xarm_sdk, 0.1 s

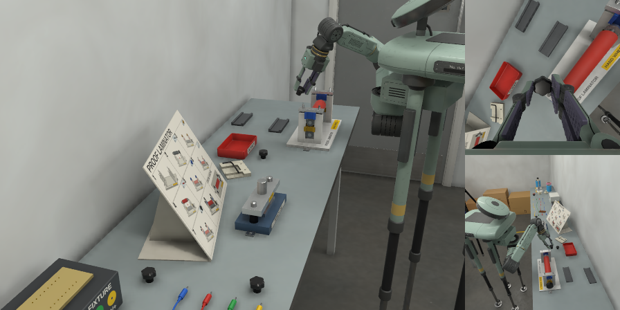R 573 16 229, 43 3 -90, -54 -79 -28, 32. Base. Camera -362 1529 735, 59 -69 -41, -77 -64 -3
arm.set_servo_cartesian([572.9, 16.0, 229.1, -162.7, -18.9, -40.1])
arm.set_gripper_position(225)
base.move(0.0, 0.0, 0.0)

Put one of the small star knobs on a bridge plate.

arm.set_servo_cartesian([590.2, -35.2, 236.1, -171.7, -23.2, -25.3])
arm.set_gripper_position(172)
base.move(0.0, -0.1, 0.0)
